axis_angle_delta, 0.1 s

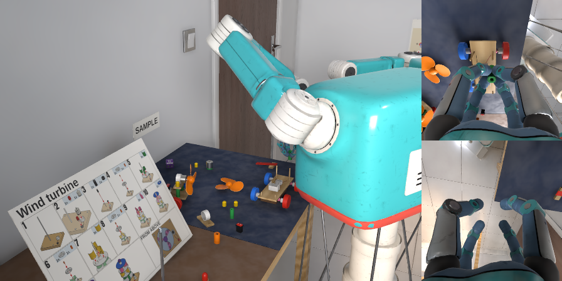R 340 -169 159, 0 1 -100, 100 -4 0, 37, tips 0 -25 123, 25 0 123, 0 25 124, -25 0 123. L 345 18 133, 1 -1 -100, -22 -97 1, 7, tips 0 10 123, 10 0 123, 0 -10 123, -10 0 123. Base. Camera -645 873 689, 81 -46 -37, -50 -87 -1

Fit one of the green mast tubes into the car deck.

right position: 0.0 0.0 0.0; gripper: 3.7; thumb: 0.0 0.0 0.0; index: 0.0 0.0 0.0; middle: 0.0 0.0 0.0; ring: 0.0 0.0 0.0
left position: 0.0 0.0 -0.9; gripper: 0.0; thumb: 0.0 -0.9 -0.5; index: -1.4 0.0 -0.8; middle: 0.0 1.3 -0.7; ring: 1.4 0.0 -0.8
base: 0.0 0.0 0.0
